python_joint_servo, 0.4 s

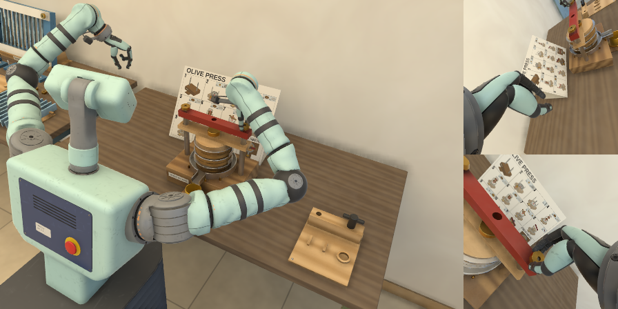R joints 85 64 -30 109 114 -123 89, 552 -197 1060, -1 1 -100, 99 16 -1, 21, tips 10 18 104, 20 48 105, 6 55 105. L joints 100 79 -49 77 144 -105 13, 579 303 1119, -1 0 -100, -65 76 1, 6, tips 13 -26 104, 13 -53 105, 6 -36 62. Torso joints 152. Base. Camera -354 -600 1720, 71 34 -62, 47 -88 5
right.servo_j([1.486, 1.118, -0.517, 1.901, 1.992, -2.145, 1.548])
right.gripper.move(0.021)
right.move_thumb(0.010, 0.018, 0.104)
right.move_index(0.020, 0.048, 0.105)
right.move_middle(0.006, 0.055, 0.105)
left.servo_j([1.746, 1.375, -0.847, 1.345, 2.512, -1.830, 0.220])
left.gripper.move(0.006)
left.move_thumb(0.013, -0.026, 0.104)
left.move_index(0.013, -0.053, 0.105)
left.move_middle(0.006, -0.036, 0.062)
torso.move(0.152)
base.move(0.000, 0.000, 0.000)

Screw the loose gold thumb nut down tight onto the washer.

right.servo_j([1.806, 1.159, -0.954, 1.902, 2.121, -2.363, 2.333])
right.gripper.move(0.004)
right.move_thumb(0.018, 0.051, 0.092)
right.move_index(0.017, 0.033, 0.098)
right.move_middle(0.004, 0.036, 0.097)
left.servo_j([1.743, 1.378, -0.846, 1.351, 2.512, -1.827, 0.221])
left.gripper.move(0.007)
